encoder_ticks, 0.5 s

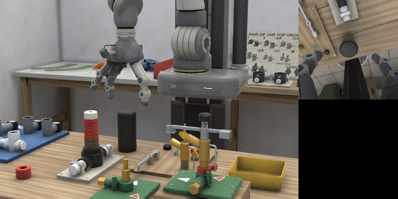R joints 13 2 -4 132 -14 53 82, 410 -105 178, 1 0 -100, -39 -92 0, 122, tips 0 -76 176, 30 124 157, 0 70 178, -30 124 157. Torso joints 777. Camera 1680 459 456, -91 -35 -21, -36 93 -1
2191,2071,2002,3548,1887,2655,2982,122,0,-76,176,30,124,157,0,70,178,-30,124,157,777

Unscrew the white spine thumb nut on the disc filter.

2178,2104,1993,3432,1863,2762,3377,89,0,-62,176,30,125,156,0,47,178,-30,124,157,777
